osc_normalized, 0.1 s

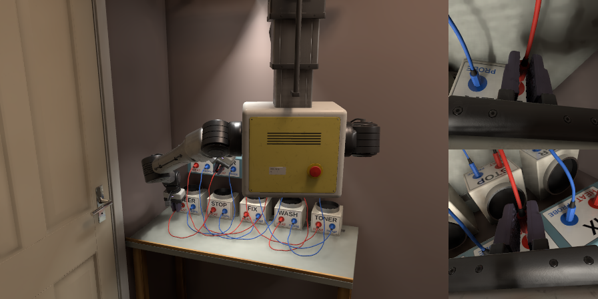R 549 272 263, 25 38 -89, 27 86 44, 13. L 581 481 55, 21 -6 -98, 29 96 0, 12. Base. Camera -1231 137 838, 96 6 -26, 6 -100 -1

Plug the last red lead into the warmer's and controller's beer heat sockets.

[0.012, 0.000, -0.003, 0.000, 0.000, 0.000, 1.00, 0.012, -0.006, -0.003, 0.002, 0.007, -0.007, 0.99, 0.000, 0.000, 0.000]
